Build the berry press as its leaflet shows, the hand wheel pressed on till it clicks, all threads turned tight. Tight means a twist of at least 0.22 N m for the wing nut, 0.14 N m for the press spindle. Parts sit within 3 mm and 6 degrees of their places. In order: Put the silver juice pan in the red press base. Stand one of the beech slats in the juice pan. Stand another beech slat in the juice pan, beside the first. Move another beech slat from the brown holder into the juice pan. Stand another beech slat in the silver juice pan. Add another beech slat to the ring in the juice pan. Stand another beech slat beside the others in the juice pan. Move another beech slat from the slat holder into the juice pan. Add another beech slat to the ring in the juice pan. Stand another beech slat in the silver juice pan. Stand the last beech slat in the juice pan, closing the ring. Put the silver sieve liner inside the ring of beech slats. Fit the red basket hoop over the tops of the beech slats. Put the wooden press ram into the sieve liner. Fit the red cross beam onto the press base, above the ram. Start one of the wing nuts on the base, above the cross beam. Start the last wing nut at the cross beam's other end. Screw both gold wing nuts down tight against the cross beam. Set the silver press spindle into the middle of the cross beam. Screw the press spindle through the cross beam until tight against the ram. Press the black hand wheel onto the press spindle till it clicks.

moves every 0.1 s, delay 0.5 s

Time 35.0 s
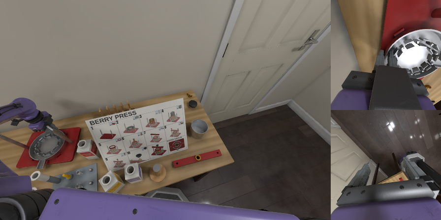C554 R675595315500600500484500401094e628550246 L339673337501600498513498401014e374572278 E506554

L576484508500545500514
L579490508500550500500
L580492507500553499500
L581493507501553499500
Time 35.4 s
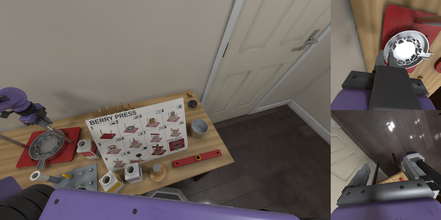C554 R675594315500600500484500401094e628550247 L344655338501600498510498401014e368568265 E506554

L581494507500553499500e509477524
L580496507500550498500
L576498506500544498500
L563504505500532498500
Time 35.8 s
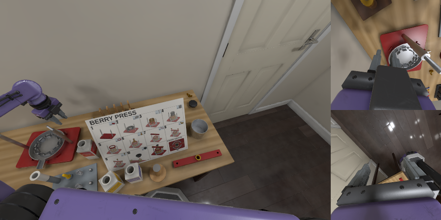C554 R675594315500600500484500401094e628550247 L368648340499600498466498406028e367571260 E506554

L547509503500520499500
L528510502500510499500
hold
hold
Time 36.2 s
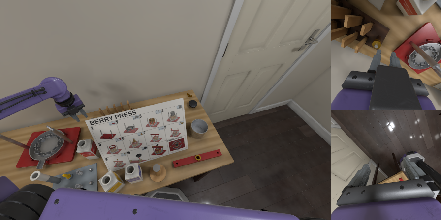C554 R675594315500600500484500401094e628550247 L394645343498600500419498441028e370563268 E506554

hold
hold
hold
hold
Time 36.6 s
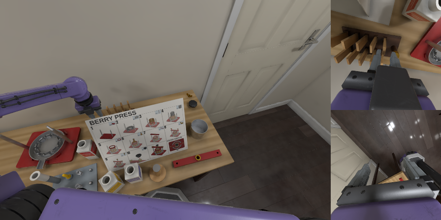C554 R675595315500600500484500401094e627550246 L411647344499600500405499468028e375558277 E506554

hold
L499500500
hold
hold
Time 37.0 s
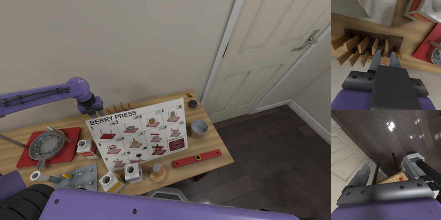C554 R675594315500600500484500401094e628550247 L412648345500600500405500469028e375558278 E506554

hold
L499510501500498500500
L497519501500496500500
L497526500
L498524500
L499517500
